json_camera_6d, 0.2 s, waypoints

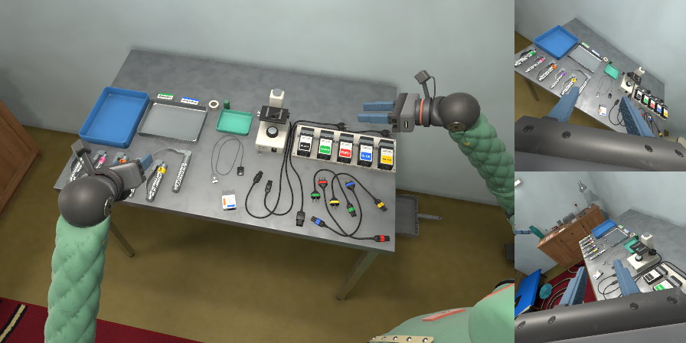R 276 -151 962, -86 -8 50, 44 -61 66, 44. L -283 -20 857, 8 -35 93, 97 -20 -15, 68. Camera 1174, 0 -53 -85
{"right": {"position": [0.276, -0.151, 0.962], "rotation": [-0.253, -0.786, -0.564, 0.435, -0.613, 0.660], "gripper": 0.044}, "left": {"position": [-0.283, -0.020, 0.857], "rotation": [-0.239, -0.916, -0.323, 0.968, -0.199, -0.153], "gripper": 0.068}}

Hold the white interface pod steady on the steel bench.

{"right": {"position": [0.247, -0.144, 0.985], "rotation": [-0.295, -0.817, -0.495, 0.485, -0.575, 0.659], "gripper": 0.044}, "left": {"position": [-0.260, -0.014, 0.910], "rotation": [-0.221, -0.957, -0.187, 0.972, -0.201, -0.121], "gripper": 0.068}}
